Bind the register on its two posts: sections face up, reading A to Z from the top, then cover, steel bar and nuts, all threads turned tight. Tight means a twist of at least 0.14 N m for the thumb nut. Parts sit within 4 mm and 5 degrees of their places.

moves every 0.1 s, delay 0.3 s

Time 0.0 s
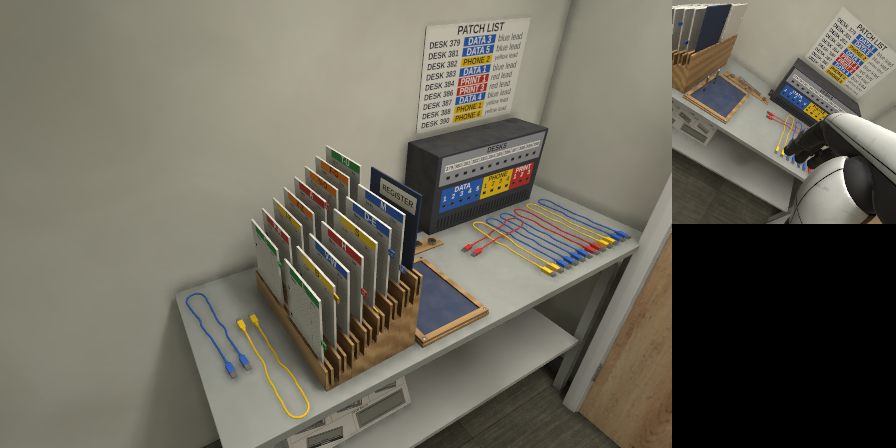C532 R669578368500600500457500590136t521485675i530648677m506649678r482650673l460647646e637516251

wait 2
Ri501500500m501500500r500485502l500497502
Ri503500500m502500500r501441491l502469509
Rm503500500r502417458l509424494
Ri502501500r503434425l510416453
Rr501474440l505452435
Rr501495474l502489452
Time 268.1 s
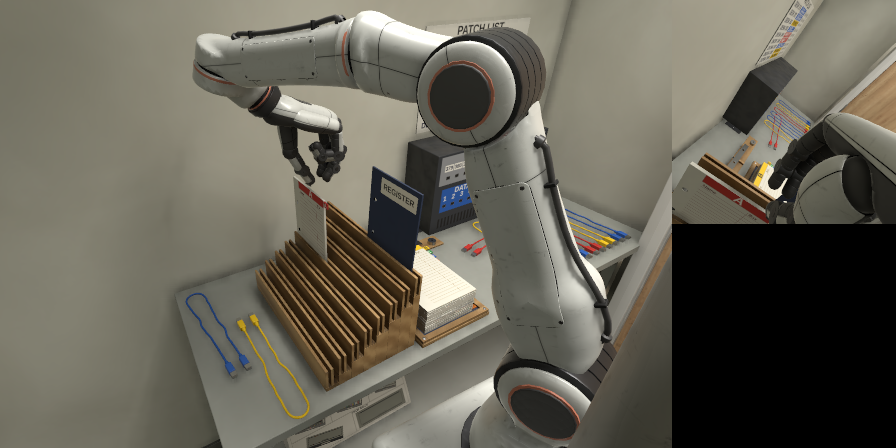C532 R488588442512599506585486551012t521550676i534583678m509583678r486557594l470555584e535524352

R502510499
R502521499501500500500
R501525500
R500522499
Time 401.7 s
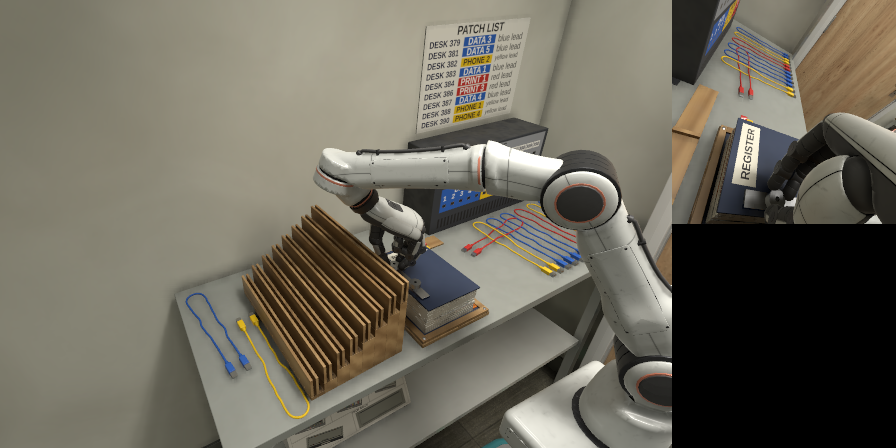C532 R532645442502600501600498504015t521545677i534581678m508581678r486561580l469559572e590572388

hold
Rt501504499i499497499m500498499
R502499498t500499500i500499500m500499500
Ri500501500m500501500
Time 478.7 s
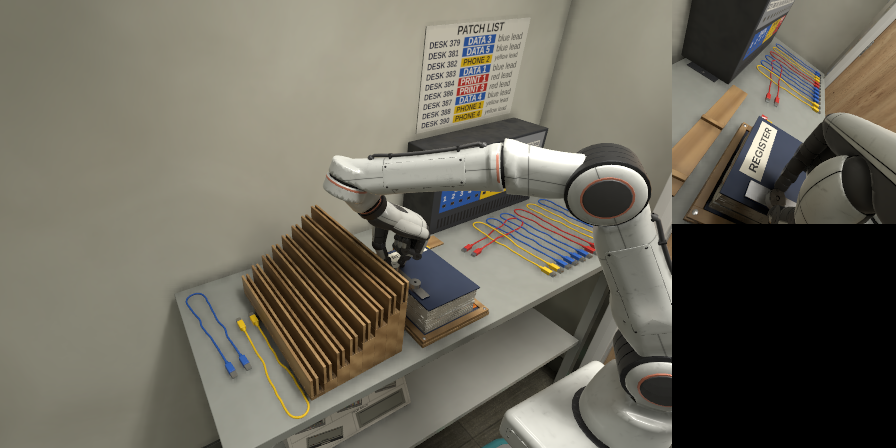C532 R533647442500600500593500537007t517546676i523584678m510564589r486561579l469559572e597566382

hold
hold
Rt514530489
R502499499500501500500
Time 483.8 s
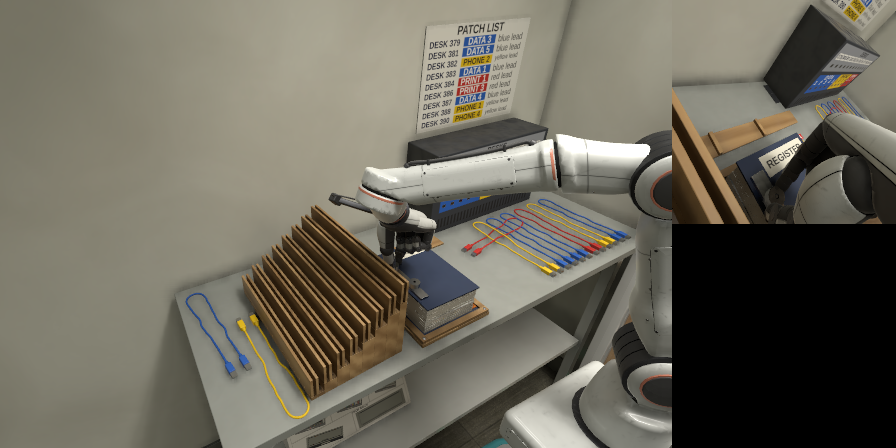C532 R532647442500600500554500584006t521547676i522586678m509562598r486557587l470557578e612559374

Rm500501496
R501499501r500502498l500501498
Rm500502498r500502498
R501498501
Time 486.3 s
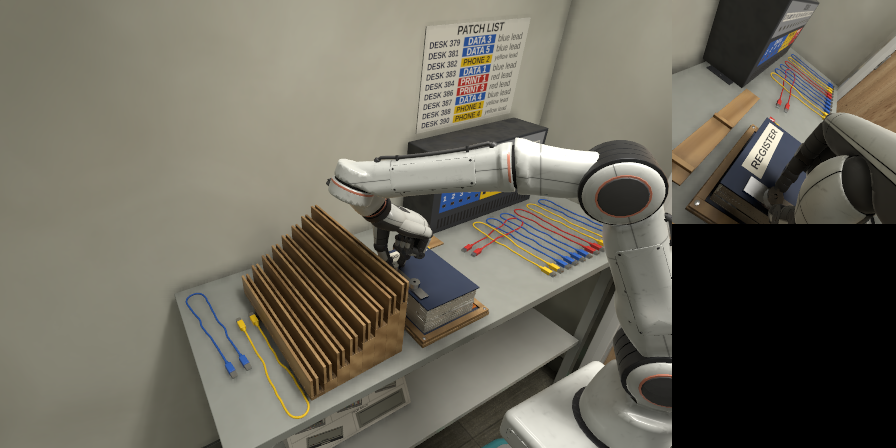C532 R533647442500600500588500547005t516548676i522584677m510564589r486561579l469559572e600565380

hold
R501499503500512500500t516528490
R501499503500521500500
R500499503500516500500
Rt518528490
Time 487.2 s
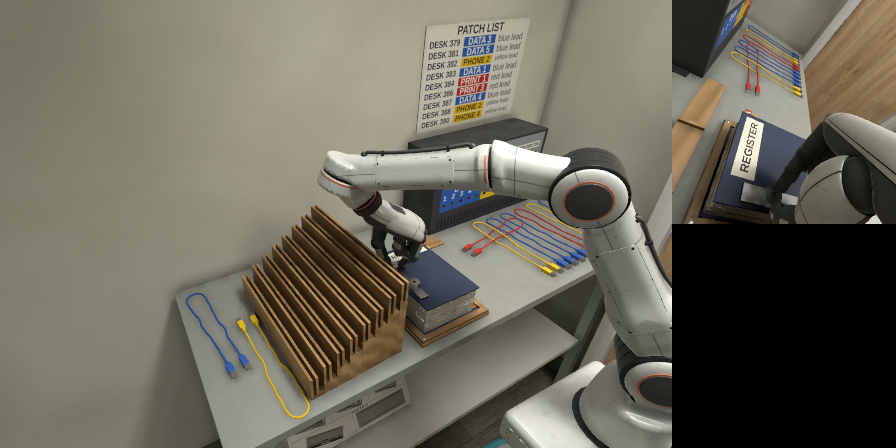C532 R532647440500600499598500519003t517550675i522584677m510564589r486561579l469559572e593569385

Rt505503500i501494499
Rt504494502i500501500
Rt505494502i500501500
Rt505495501i500502499
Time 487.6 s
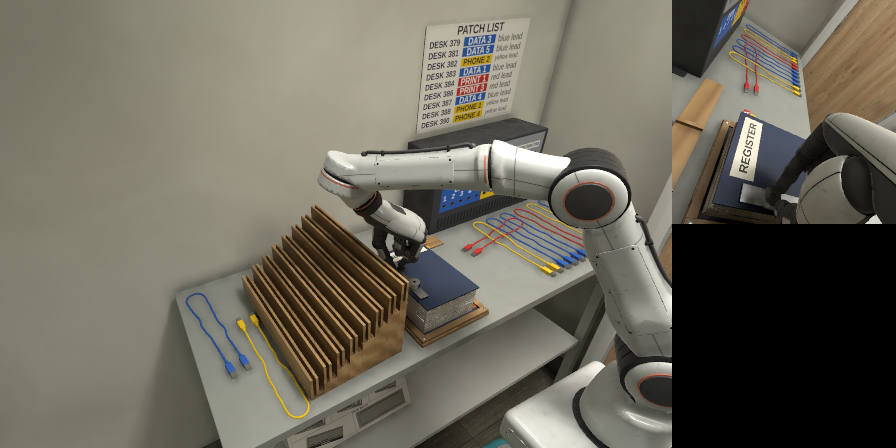C532 R533647440500600499598500518000t513555673i523583677m510564589r486561579l469559572e593569385

Rt506497501i500502500
Rt507494501i500505500m500499502r500499502l500499502
Rt507494500i499507500m499501505
Rt507494500i499505500m499500507r500497508l501497507
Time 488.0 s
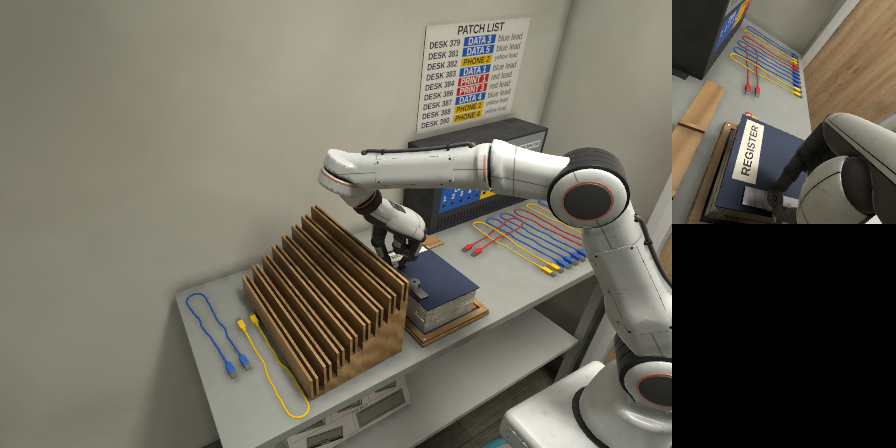C532 R533646442500600499598500519007t512547675i522586677m510564589r486561579l469559572e593569386

Rt504497501i499502501m500495508r500498506l501498505
Rt501500501m500498509l502497505
Rt499501500i500499500m500500507r500498505l501498504
Rt499501500m499502505
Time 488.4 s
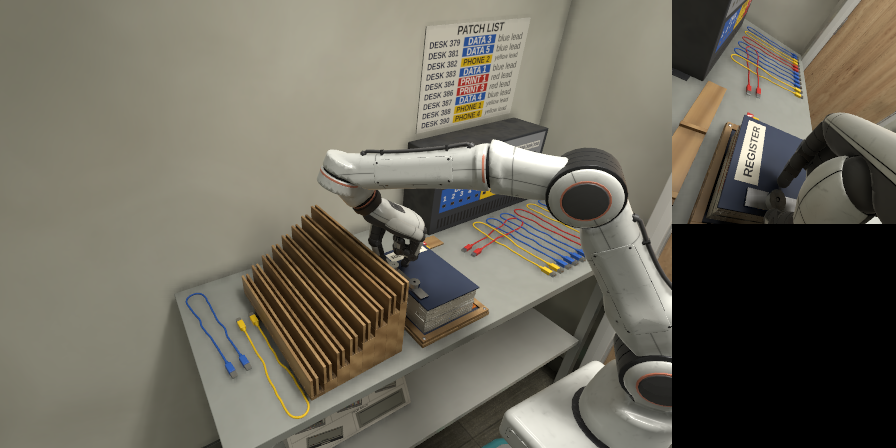C532 R532647442500600500598500518018t521539676i522593677m509564594r486559583l469557575e593570386

Rr500500503l500500502
Rm500500502r500500502l500501502
R501498499r500501502
R501492499r500501502l501501502
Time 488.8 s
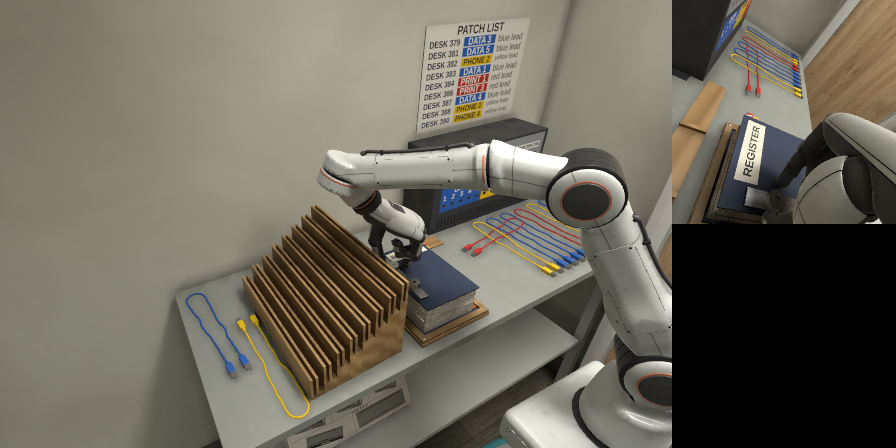C532 R532647442500600500598500518018t521539677i522594678m509562604r486556591l470554582e593570386

R502486500500500499500
R505484502l500500501
R509487504501500498500
R513492506
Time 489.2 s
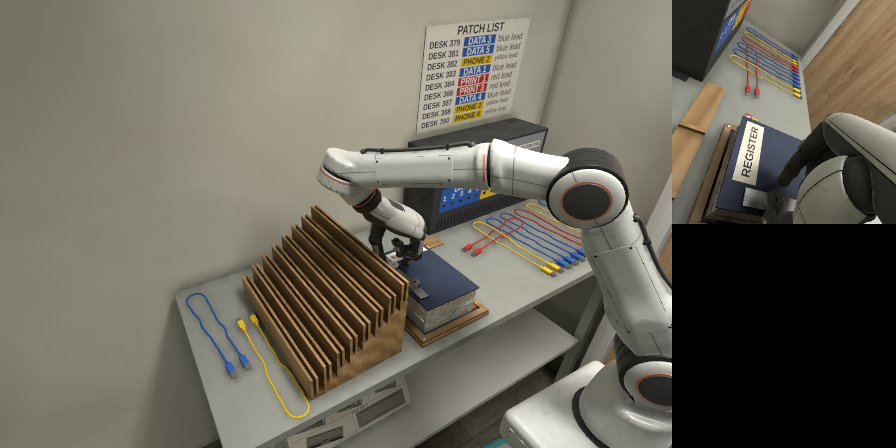C532 R532645442500600500598500519017t521539677i522594678m509562605r486557593l470555584e593569386

R514497507
R510499505
hold
hold
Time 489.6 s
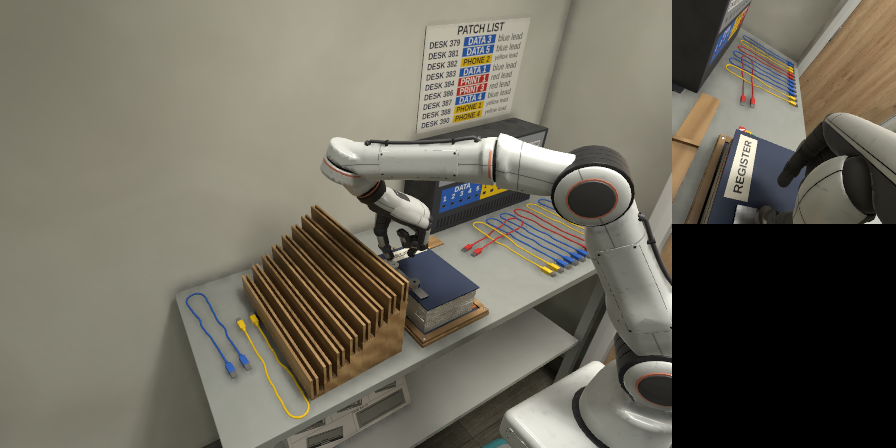C532 R536640444502600501598498519017t521539677i522594678m509562605r486557594l469555585e594568386

hold
hold
hold
R501500499
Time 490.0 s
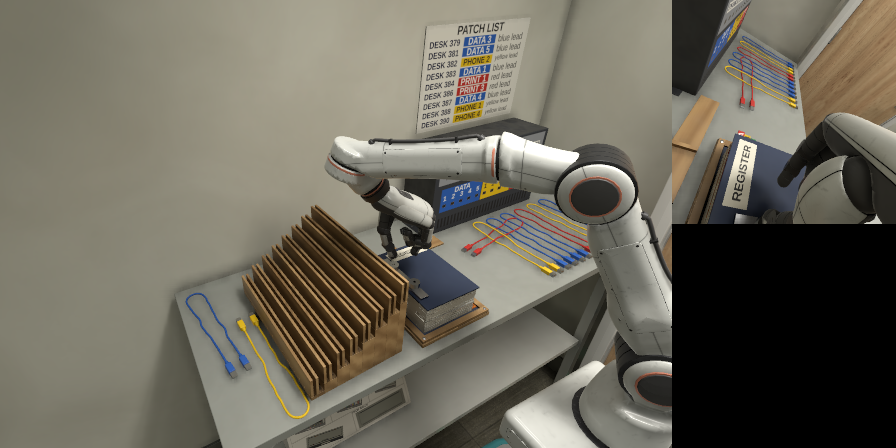C532 R538640445502600501598498518017t521539677i522594678m509562605r486557594l469555585e596568386

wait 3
Rt500498500i500503501m500500501
Rt499487503i500513503m499501516
Rt499468503i503529503m498513545
Rt501460500i507542499m496551564
Rt501463496i507531498m500575550
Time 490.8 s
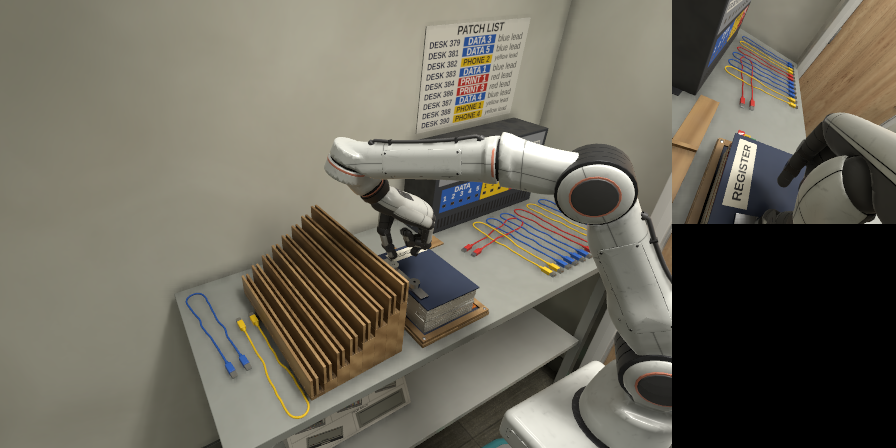C532 R538641445502600501598498518018t521539677i522595678m509562605r486557594l469555585e596568386

Rt501476495i508518497m502567521
Rt500488497i506510497
Rm502515500
hold
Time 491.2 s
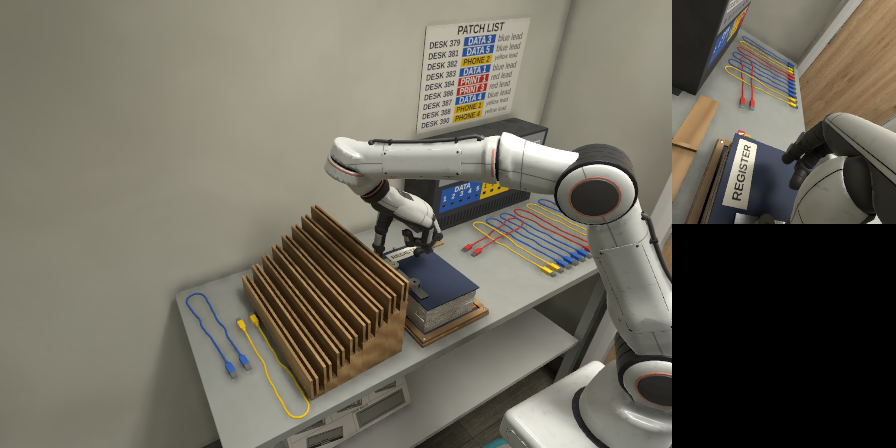C532 R538641445502600501598498518108t521496678i528638680m506611675r486557594l469555585e596568386

Ri500501500m500502500
hold
hold
R502495500500493500500t500505501i500490501m500495500
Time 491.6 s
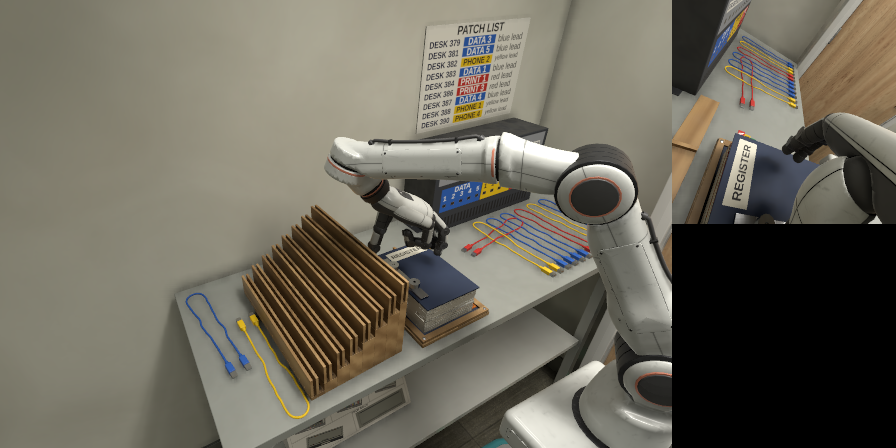C532 R538641445502600501598498518136t521484675i534649677m509649678r486557594l469555585e596568386

R501490500499485500500t500511501i500484501m500489500
R501485500499478500500t500514501i500487500m500488500
R501483501500473500500t500513500i500489500m500488500
R502481502500471500500t500513500i500488500m500488500
R501480501500471500500t500513500i500487500m500488500
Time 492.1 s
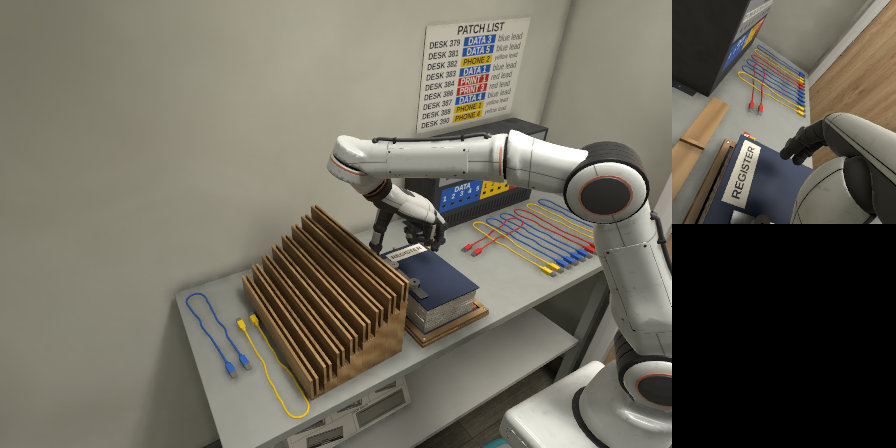C532 R538638445502600500594498533123t522493676i534634678m509640678r486557594l469555585e598566384

R501481501500471501500t500513500i500488500m500488500
R501481501500470501500t500512500i500488500m500488500
R501481501501471500500t500510500i500488500m500488500
R501481501501470501500t500510500i500488500m500488500
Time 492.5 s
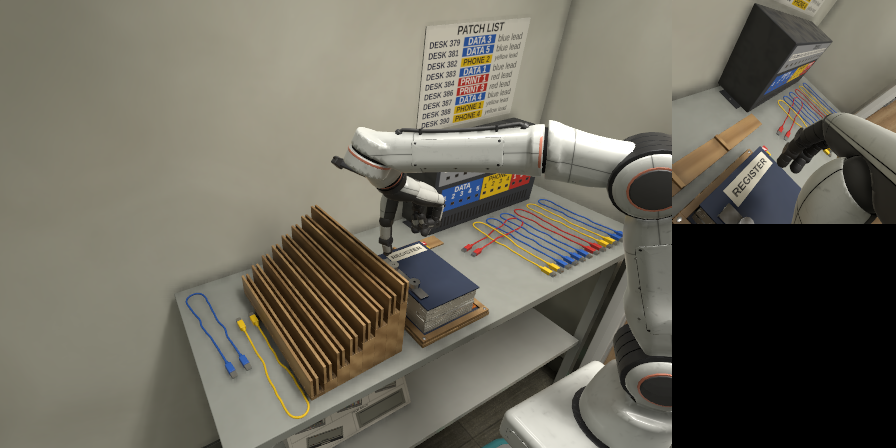C532 R538630446503600500571498570090t522510677i534619678m509625678r486557594l469555585e608561377

R501484500500471501500t500509500i500488500m500488500
R502484500500471501500t500509500i500489500m500488500
R502485500500471501500t500509500i500495500m500488500
R502486499500470501500t500510500i500496500m500495500
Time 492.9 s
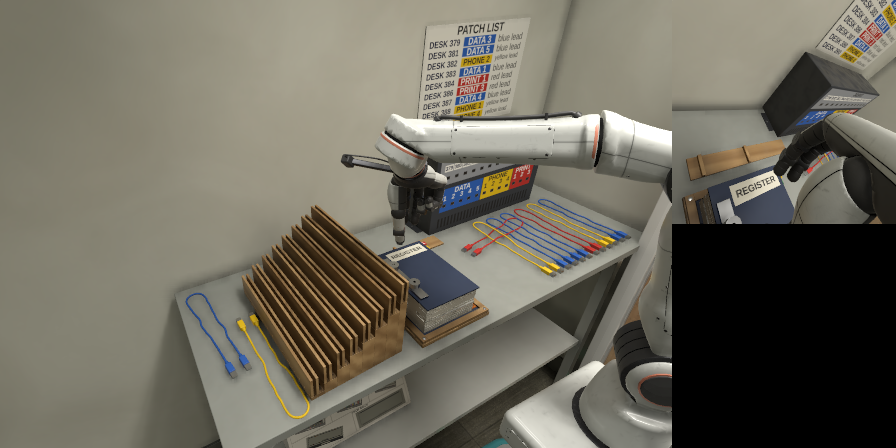C532 R537623447503600501533498594061t522524677i534603678m509608678r486557594l470555585e622557371

R502488498500471501500t500504500i500499500
R502490498500471501500t500505499i499495499m500496499r499500499l501500499
R502491497500471501500t500501500i500499500m500497500r499500500l501500500
R502493496499471501500t500503500i500499500m500499500
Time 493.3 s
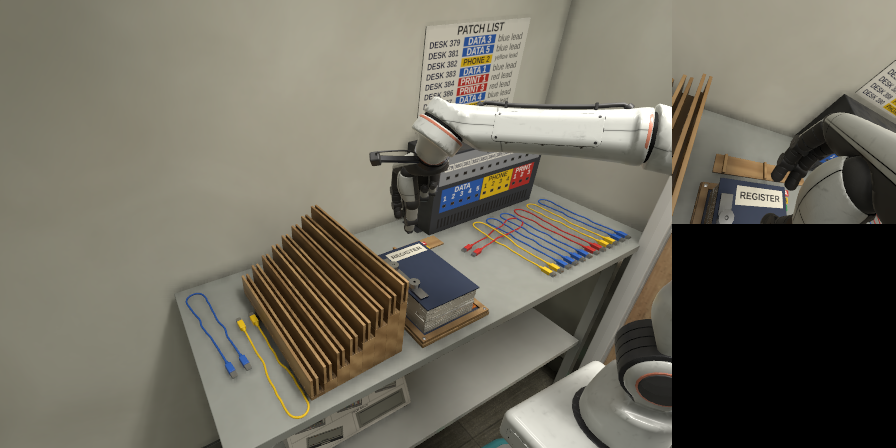C532 R538617446503600501488499599039t522536677i534594678m509597678r486557594l470555585e635555366

R503495495499471501500t500510498i500496499m500496499r500500497l500501497
R503497494499473501500t500501500i500501500m500499500r500500501l500501500
R502498494499474501500r500500501l500500501
R502500494499475501500m500502501
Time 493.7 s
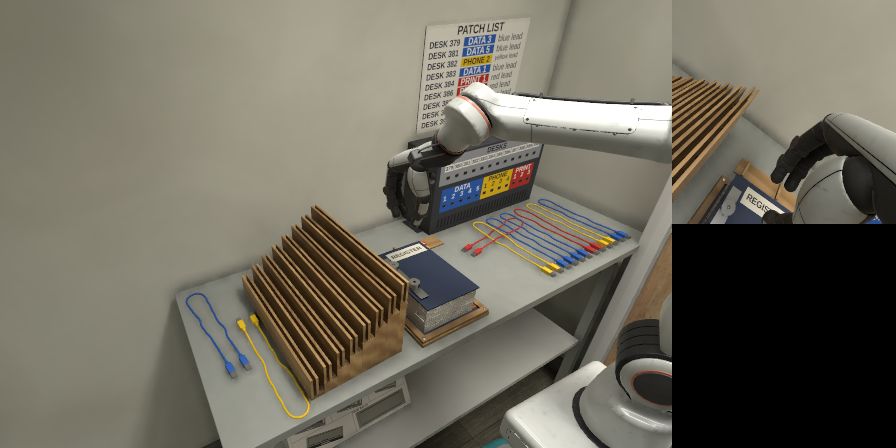C532 R538614445503600502446500584033t522539676i533592678m509594678r486557593l470555585e643555361

R502500494499476501500
R502500494499476501500
R502501493499475501500
R502501493498474501500
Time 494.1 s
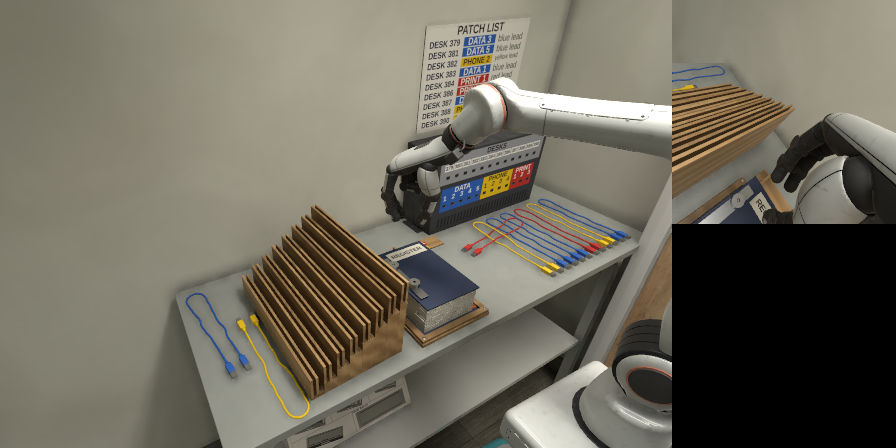C532 R538614442502600503418500557033t522539676i533593678m509593678r486557594l469556585e645556358

R502500493498472500500
R502501493498471500500
R502501492498471500500
R502501492498471500500
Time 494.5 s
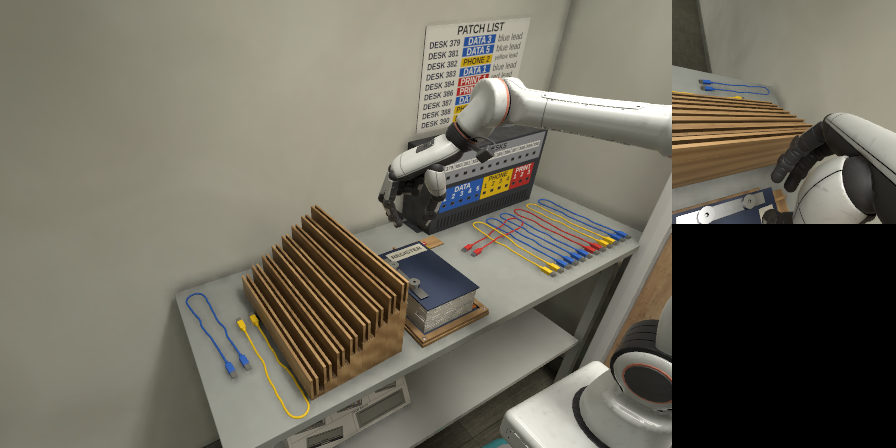C532 R539614439501600503402500521033t522539676i533593678m509594678r486557594l469556585e642555359

R502501492498471500500
R502502492498470499500
R502506492498470499500
R502511491497471499500
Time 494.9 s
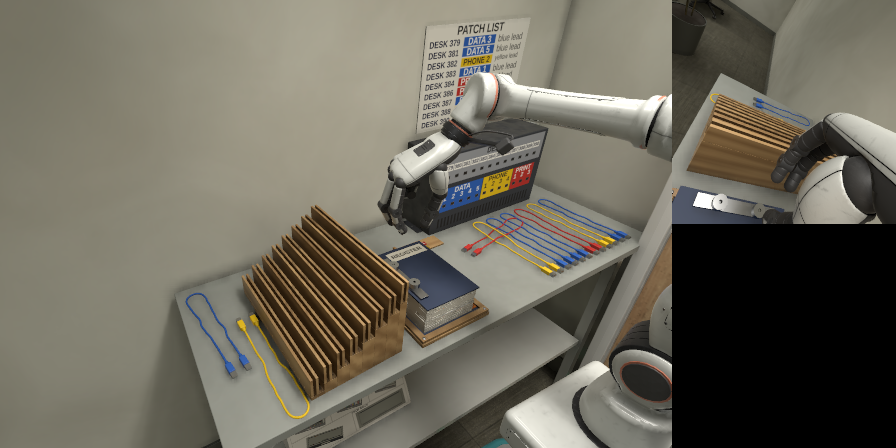C532 R540615436500600503403500476033t522539676i533593678m509594678r486557594l469556585e636555365

R502519490497471498500
R502527489498471498500
R502536488498474499500
R502540488498478499500
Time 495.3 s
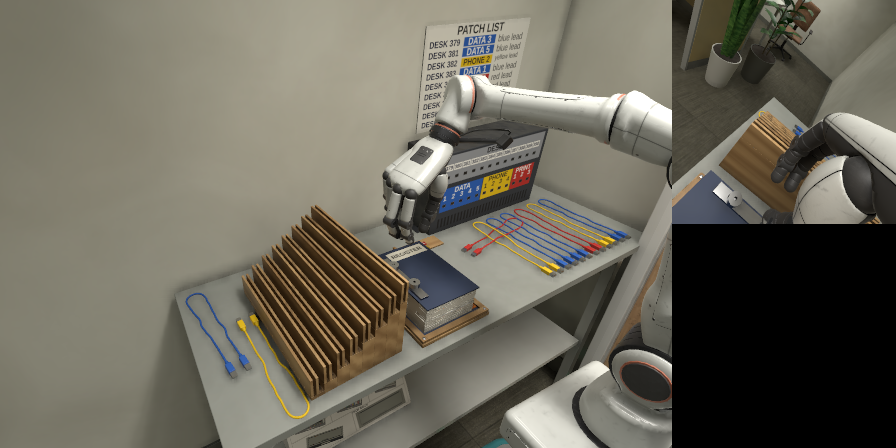C532 R540618432499600502423501436033t522539676i533593678m509594678r486557594l469556585e629556374

R502536491498484499500
R502525494499491499500
R502512497500496500500
R501504498
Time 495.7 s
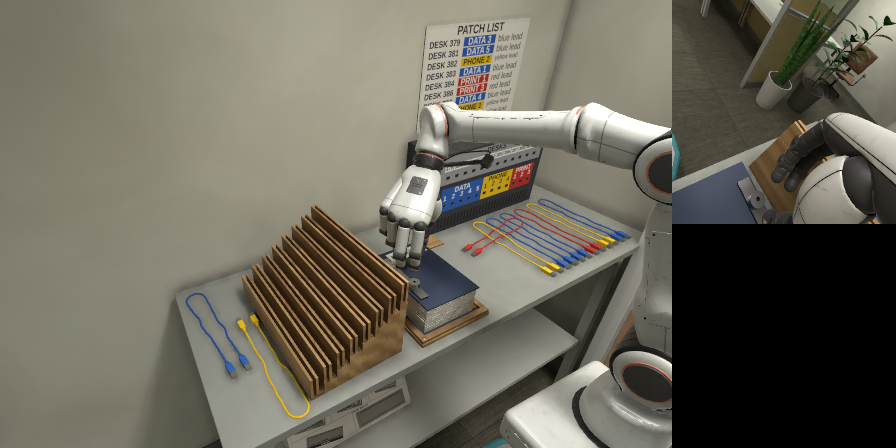C532 R541636427500600501453501412033t522539676i533593678m509594678r486557594l469556585e620558382

hold
hold
R502505497498498500500
R503512495496496501500
R502515496
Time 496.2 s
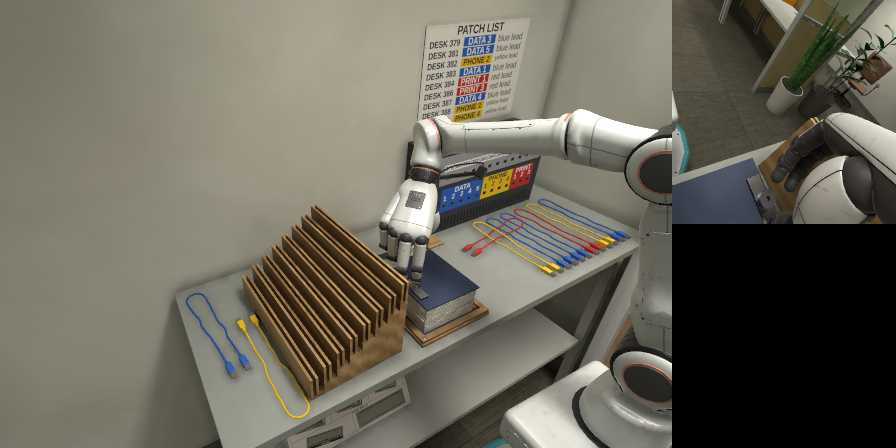C532 R541639426500600501456501410033t522539676i533593678m509594678r486557594l469556585e620559383

R502512498t500503500i500498500m500497500
R502506499t500505500i500496500m500495500
R501501500i500496500m500494500
Rt500504500i500496500m500494500
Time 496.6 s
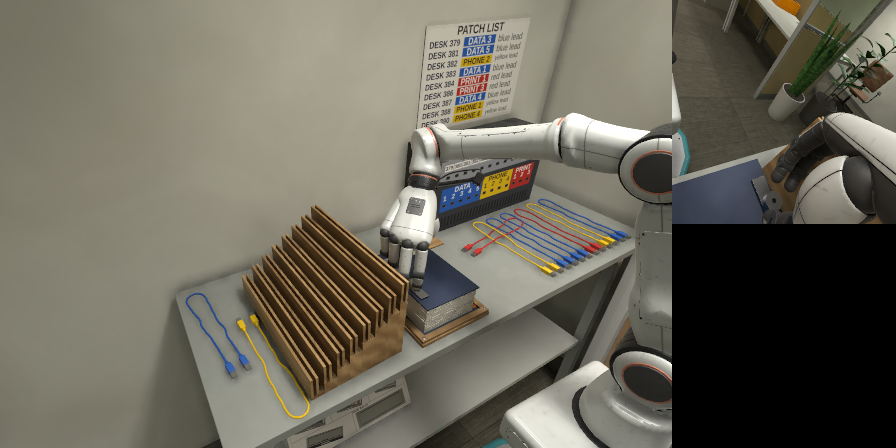C532 R541644425499600497460497409033t522539676i533593678m509594678r486557594l469556585e618559384

Rt500499500i500496500m500494500
Ri500496500m500494500
Ri500496500m500494500
Ri500496500m500494499
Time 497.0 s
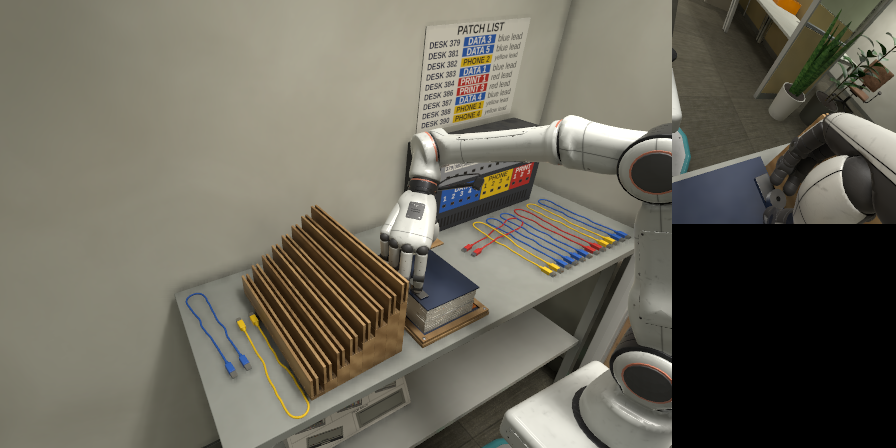C532 R541646425499600497460497409024t522543677i533589678m509587678r486557594l469556585e618559385

Ri500495500m500500499
Ri500495500
Rt500503500i500499500m500497499
Rt500507499i499498499m500494499r500500498l501500498
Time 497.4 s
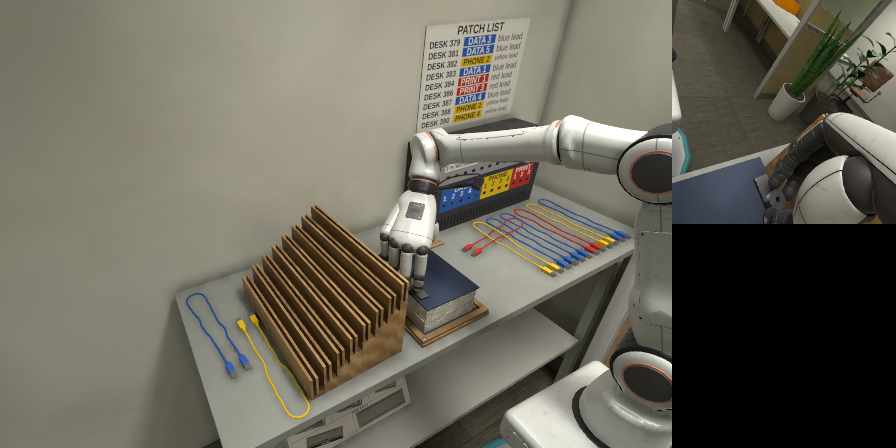C532 R541645424499600497460497409020t522541677i534583678m509581679r486557594l469556585e618559385

R501500500500503500500t500505499i499499499m500495499r500500496l501501496
R501500500500521500500t500505498i499498498r500500496
R502499500500540500500t500507499i499497499m500495498r500500496l501501496
R503499500500548501500t500508498r500500496l501501497
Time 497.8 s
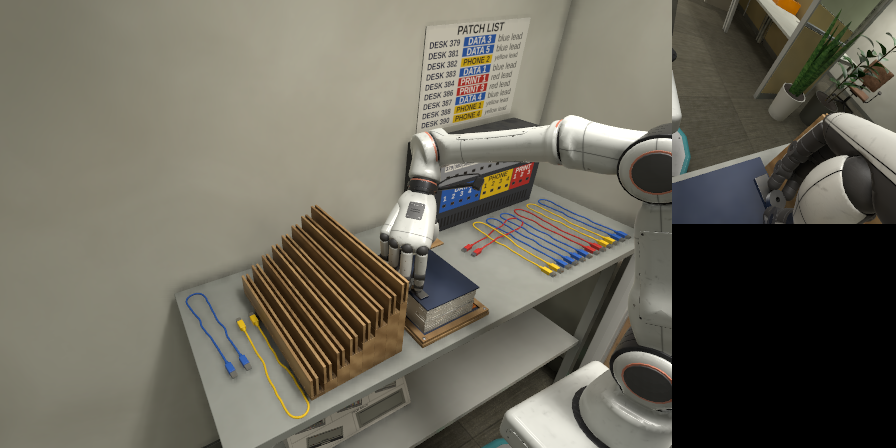C532 R541646424499600497458497409017t522543677i534582678m509581679r486557591l470556582e618559384

R502499499501547501500t501508498i499496499m500494497r500501496l501501497
R502499499501543501500t502509498i499495498m499493497r500501496l500501497
R503499499501538501500r500501496l500501497
R503499499501534501500r500501496l500501497
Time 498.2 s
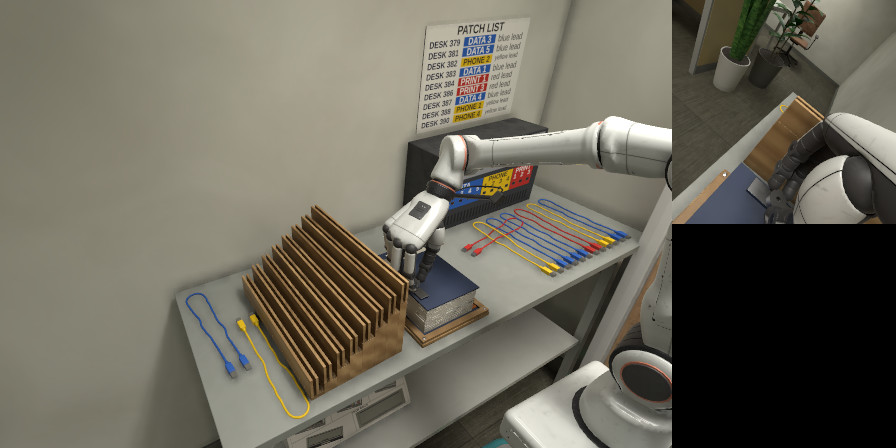C532 R541646425499600497412498453017t521544676i533582678m509581679r486558586l470557578e632555370

R502499498502532501500r500501497l500501497
R502499498502527500500
R502499498501523500500t501508498r499502498
R502499498501521500500
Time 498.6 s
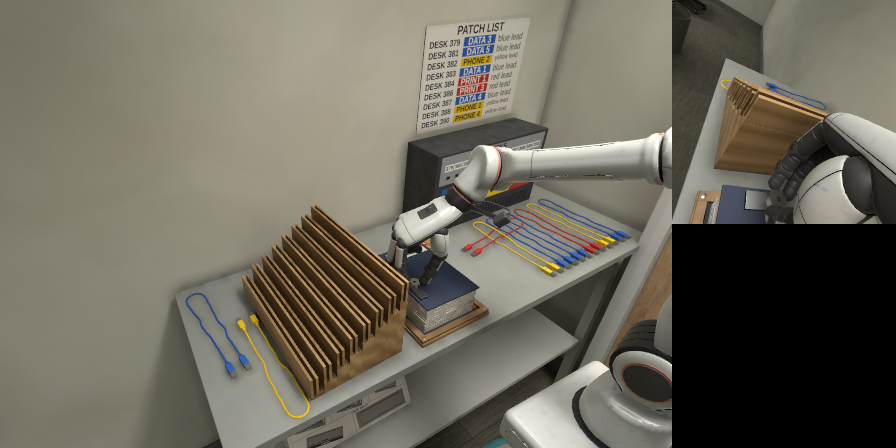C532 R541646425498600498400498499016t521544676i533583678m508581678r486559582l469559574e641555359

R502499498501520500500
R502499498501520500500
R502499498501520500500
R502499498500519500500
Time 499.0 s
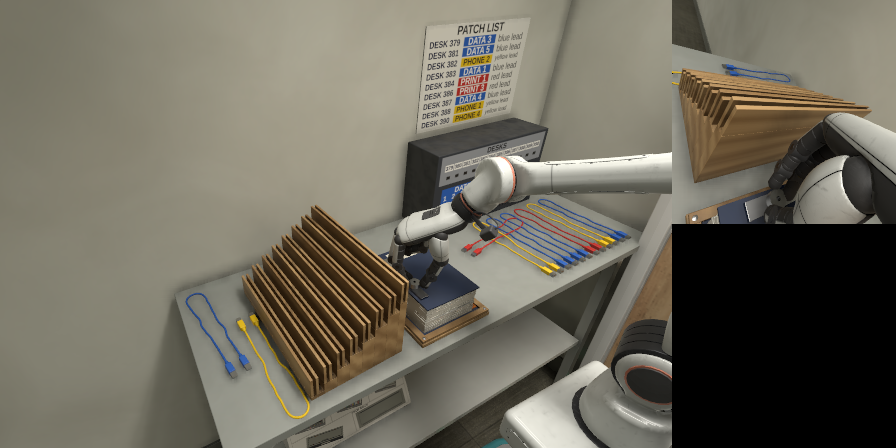C532 R541646425498600500406498533016t521545676i533583678m508581679r486560580l469559573e650557353

R502499498500519500500
R502499498501520500500
R501499498501520500500
R501499498500521499500
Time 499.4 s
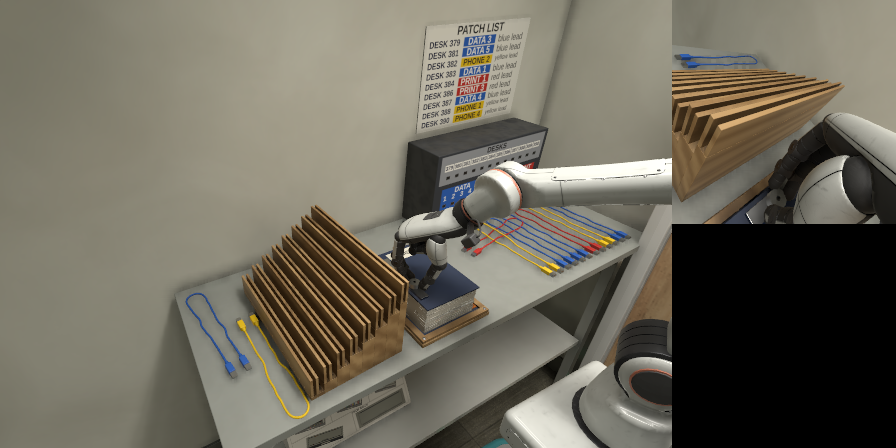C532 R541646425497600500419497559016t522545676i533583678m508581679r485560580l469559573e655558352

R501499498500524499500
R501499499500527499500
R501499499500528499500t500506498m500491495r500501499l500500499
R501499499501531499500
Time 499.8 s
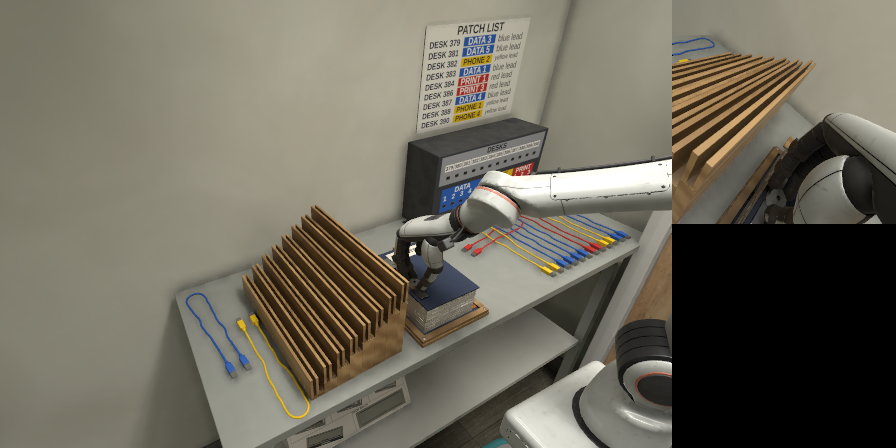C532 R541646425497600501442497581016t522545676i533583678m508581679r485560580l469559573e656558354

R501499498501538499500
R500499498500545499500
R500499499500550499500
R500498499500551499500
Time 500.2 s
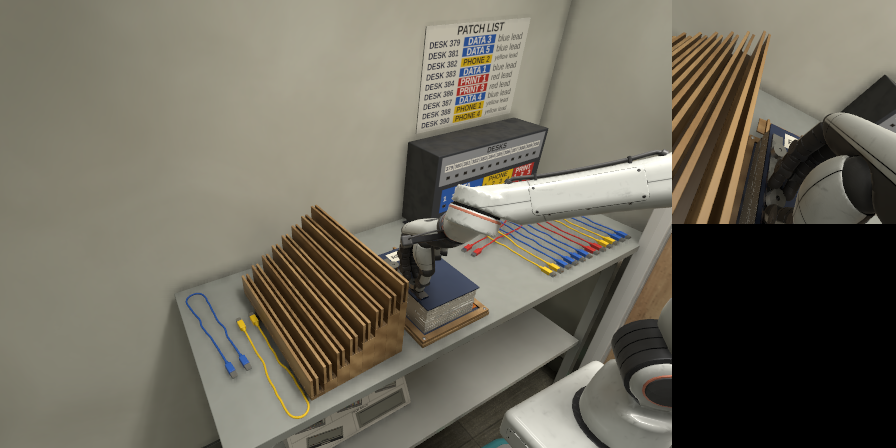C532 R542646425498600503484497599016t522545676i533583678m509581678r486561579l468559572e650556360

R500499499499554499500
R500499499499555499500
R500499499499555499500
R500499499499555499500
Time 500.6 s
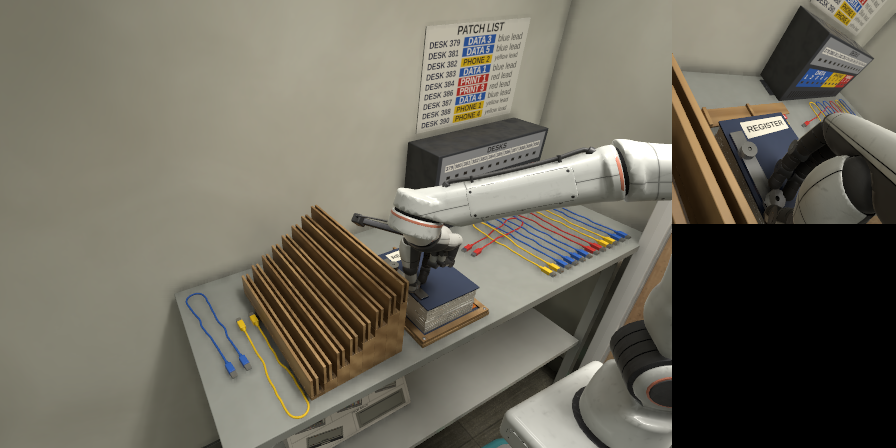C532 R542646425500600503556497583016t522544676i533583678m509580678r486561579l468559572e628555367

R500499499499554499500
R500500500499554499500
R500500500499555500500t500508499i500496499m500493498
R500500500499556501500
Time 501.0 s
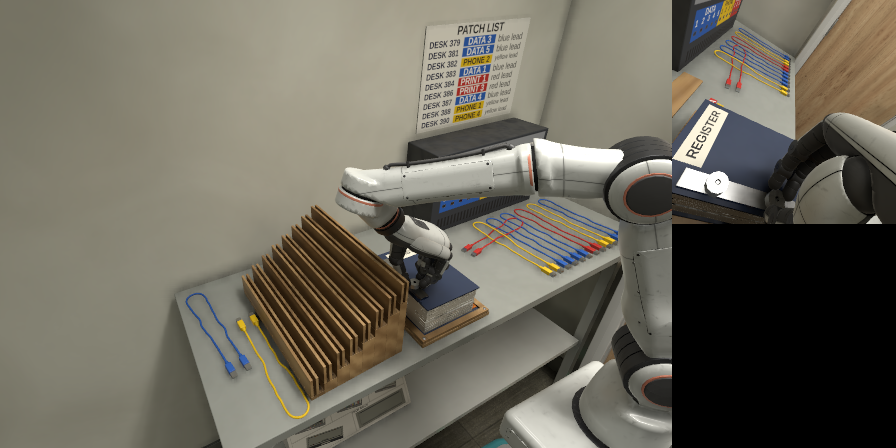C532 R542646425503600502600497504016t522544676i533583678m509580677r486561579l468559572e601563379

R500499500499550501500
R501499501499546501500
R501500501499537501500
R501500500499521501500
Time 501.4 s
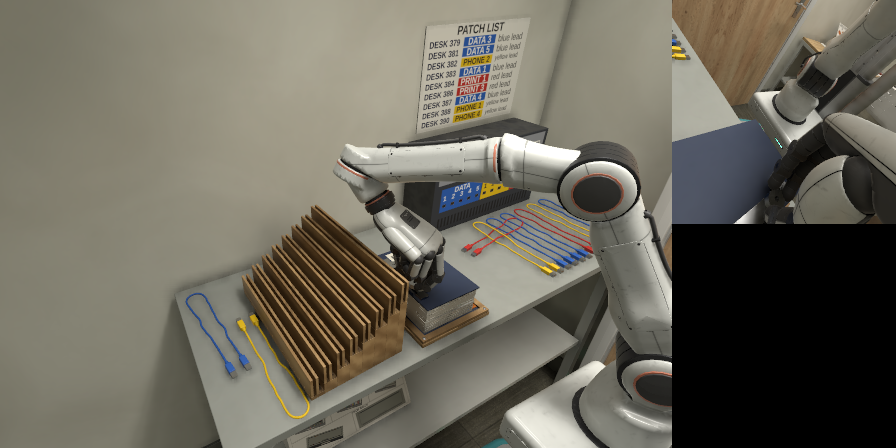C532 R542645424503600500578498437016t521544677i534583678m509580678r486561579l468559572e597567387

hold
R502499500500501501500
hold
hold
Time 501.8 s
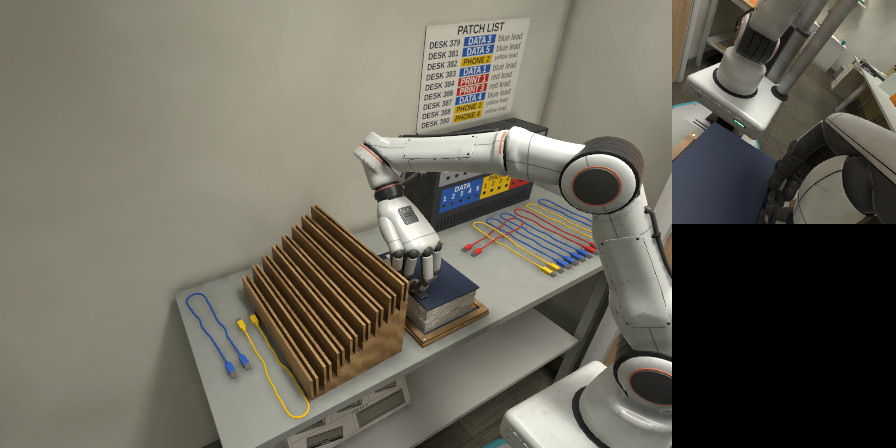C532 R541646424503600498544497410016t521544677i534582678m509579678r486561579l468559572e601567391

Rt500505498i499498499m499496497
Rt500501500i500499500m500499500
Rt500499500i500501500m500501500
Rt500499500i500502500m500501500
Rt500498500i500502500m500502500
Rt500497500i500503500m500502500
Rt500494500i500508500m500510500r500499502l500499502
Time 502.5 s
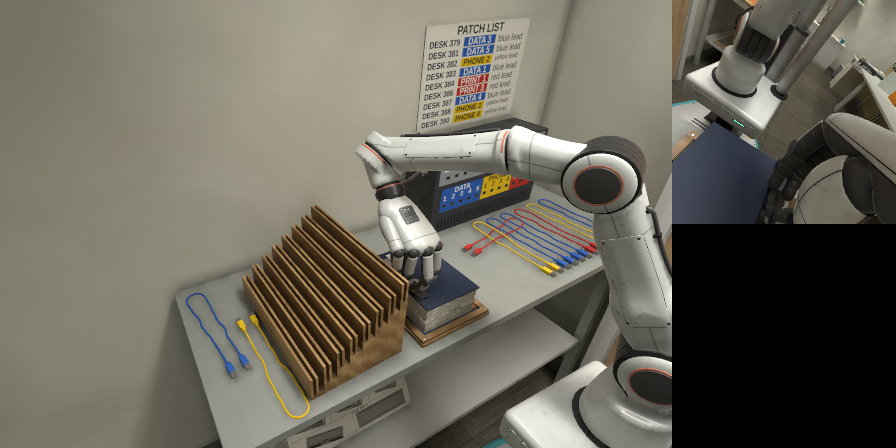C532 R542645424502600498544497410019t521542677i534584678m509581678r486561579l468559572e602567391

Ri500508500m500515499r501495505l502496504
Rt500499500m500510500r500497508l501499506
Rt500502500m500503500r500499505l501499504
R501499500r500500503l501499508
R501498501m500499500r500500503
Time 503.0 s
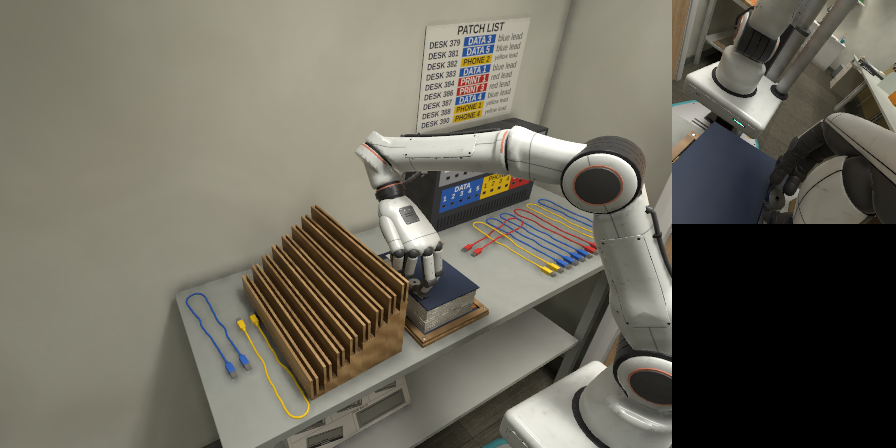C532 R542646424502600498544497410033t521537677i534591678m509591678r486559582l469557574e602567391

R501498501500495500500m500499500
R501498501500479500500r500500503
R500499500500464500500r500500503l500500501
R499500499500455500500r500500503
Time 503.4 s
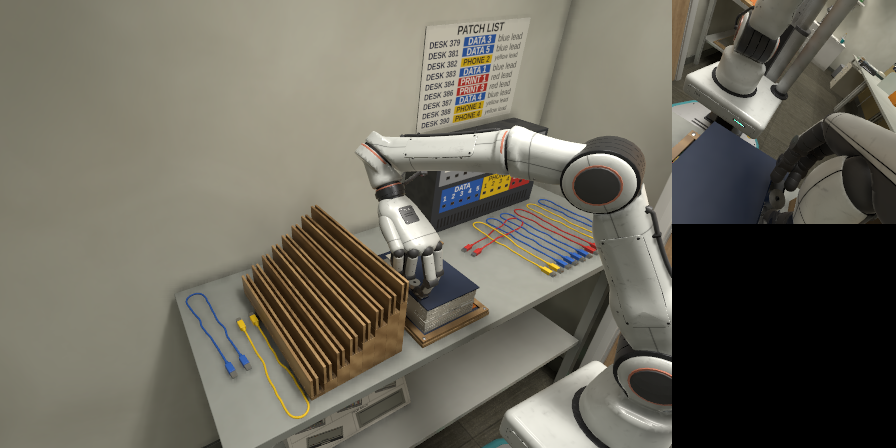C532 R541645425502600498544497410034t521539677i534593678m509594678r486557588l470555583e602567391

R499500498500449500500r500500503
R500499498500446499500
R502499498501445499500
R502499498501446499500
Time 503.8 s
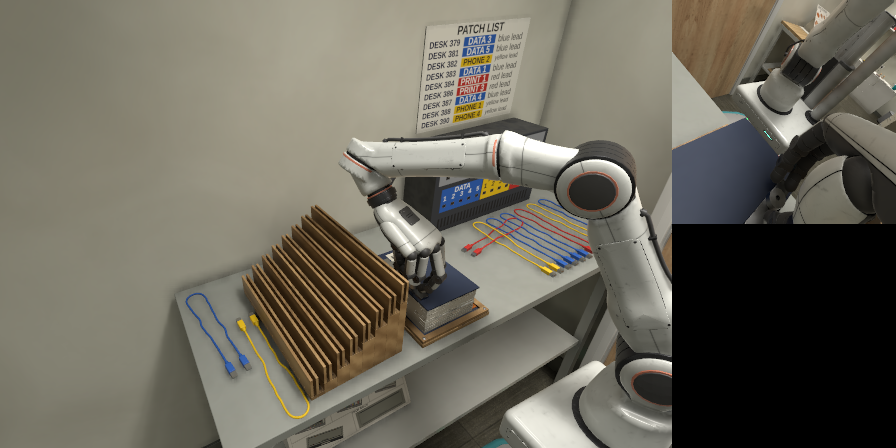C532 R541645425502600499580498440033t521539677i534593678m509594678r486557592l470555585e597568388

R501498498501445500500
R501498498501445500500
R502498498501446500500
R502499498501446500500
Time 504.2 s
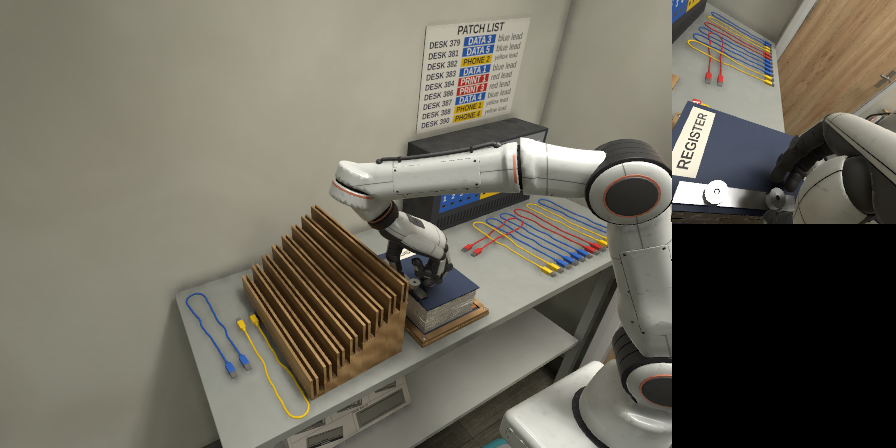C532 R541645425503600500598497518033t521539677i534593678m509594678r486557594l470555585e603563377

R502499499501447501500
R502499499500449501500
R502499499500451501500
R502499499500455502500
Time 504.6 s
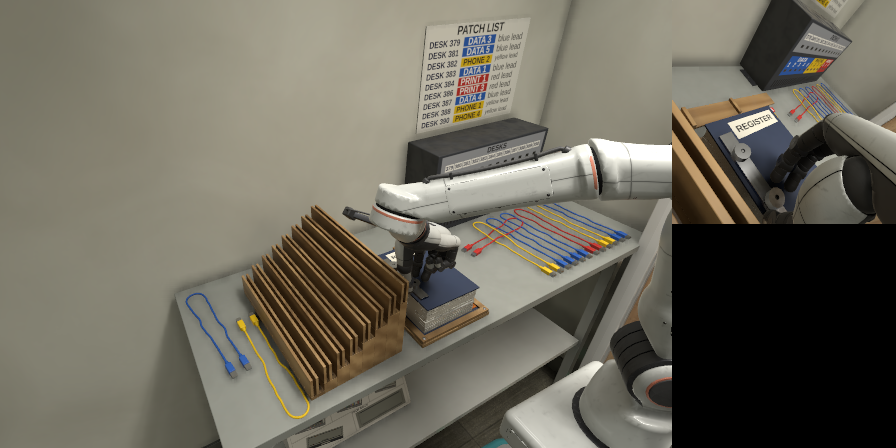C532 R541645424502600502552497585033t521539677i534593678m509594678r486557594l470555585e624556368

R502498499500462502500
R502498500500469502500
R501499500500470502500
R502499500500473502500
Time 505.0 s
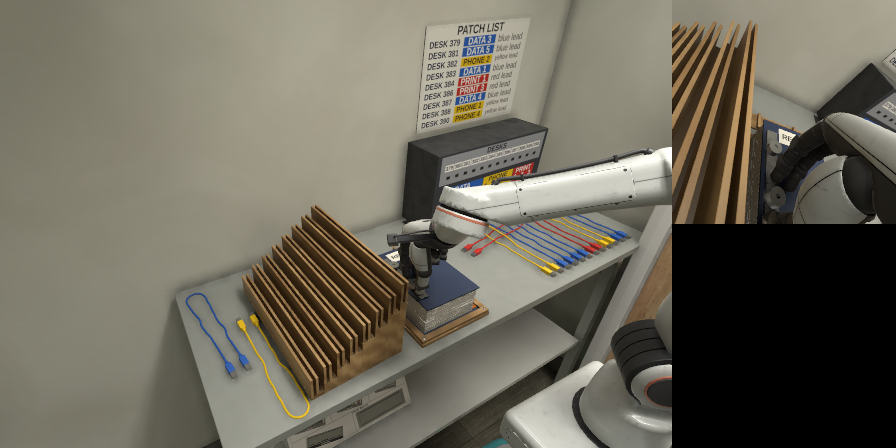C532 R542646424501600502481498598033t521539677i534593678m509594678r486557594l470555585e648556361

R502499501500477502500
R501499501500480502500
R501499501500481502500
R501499501500481501500
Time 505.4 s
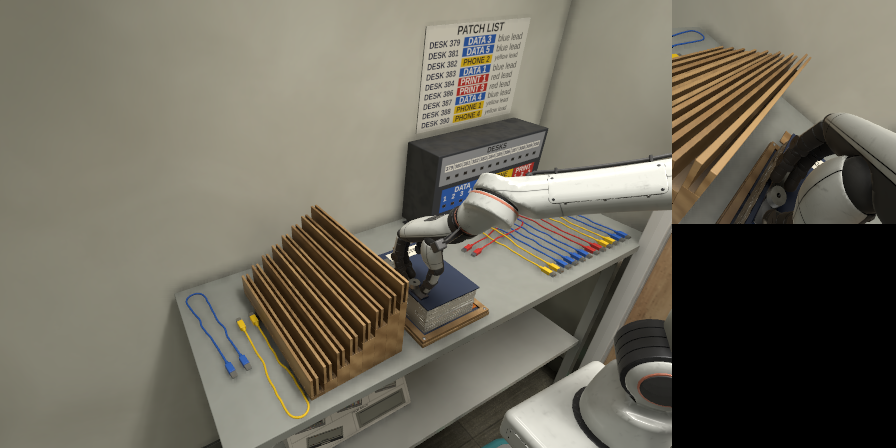C532 R542645424499600502440498580033t521539677i534593678m509594678r486557594l470555585e656558355

R501499501499481501500
R500499501499481501500
R500499501499480501500
R501499501499480501500
